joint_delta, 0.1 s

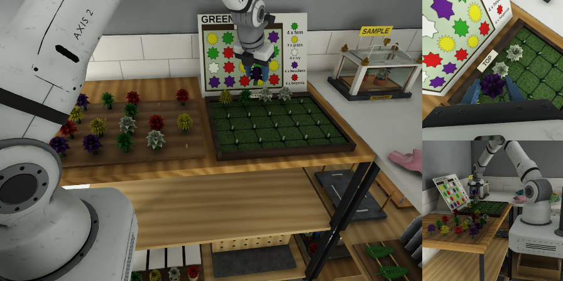R joints 41 41 87 -1 27 2, 583 -464 141, 31 -29 -91, -68 -73 0, 51. Torso joints 512. Base. Camera -199 -246 499, 78 -7 -62, -8 -100 2

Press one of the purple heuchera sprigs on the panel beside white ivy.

R534554396526547447489
